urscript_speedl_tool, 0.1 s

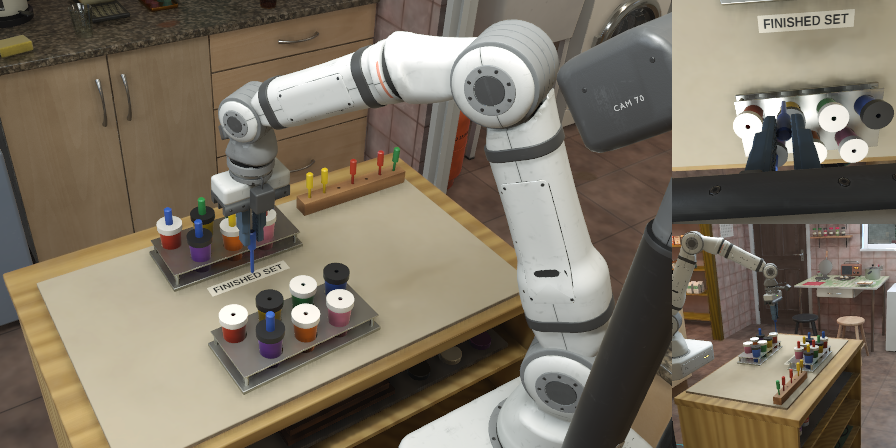R -102 715 901, -2 100 4, 83 0 56, 13. Base. Camera 1815, 3 61 79, 100 -5 0

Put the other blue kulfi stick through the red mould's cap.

speedl(in_tool([-0.113, -0.173, 0.030, 0.04, 0.06, -0.08]), a=5)
rq_move(255)
set_base([0.000, 0.000, 0.00])
